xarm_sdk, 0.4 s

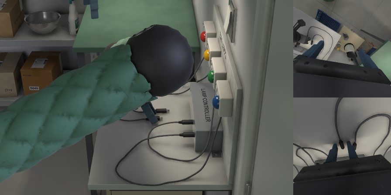R 688 144 18, 41 -8 -91, 20 98 0, 30. L 580 404 264, 0 0 -100, 0 100 0, 110. Camera 344 -971 789, 24 82 -52, 96 -29 -2
right.set_servo_cartesian([688.4, 144.3, 18.0, 179.9, 24.9, 168.2])
right.set_gripper_position(233)
left.set_servo_cartesian([579.6, 403.6, 264.2, -179.9, -0.1, 180.0])
left.set_gripper_position(850)

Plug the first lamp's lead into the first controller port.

right.set_servo_cartesian([687.4, 144.3, 14.8, 179.9, 24.9, 168.2])
right.set_gripper_position(1)
left.set_servo_cartesian([579.4, 403.7, 264.3, -179.9, -0.2, 180.0])
